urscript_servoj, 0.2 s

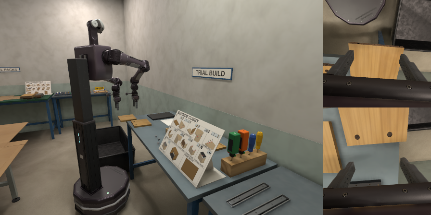R joints 78 13 -116 78 -60 -6 8, 463 -48 130, 0 0 -100, 52 86 0, 90. L joints 54 26 -95 106 -78 -37 136, 294 55 131, -1 0 -100, 52 85 0, 90. Torso joints 926. Base. Camera -825 -1280 556, 80 55 -24, 56 -83 0
servoj([1.3701, 0.2269, -2.0203, 1.3665, -1.0473, -0.1045, 0.1314]) # right
rq_move(46) # right
servoj([0.9433, 0.4582, -1.6618, 1.8529, -1.3591, -0.6388, 2.3725]) # left
rq_move(46) # left
set_torso([0.926])
set_base([0.000, 0.000, 0.0000])

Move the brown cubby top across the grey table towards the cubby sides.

servoj([1.3697, 0.2339, -2.0218, 1.3684, -1.0430, -0.1031, 0.1256]) # right
servoj([0.9435, 0.4472, -1.6615, 1.8442, -1.3646, -0.6377, 2.3772]) # left
set_base([0.001, -0.008, -0.0152])
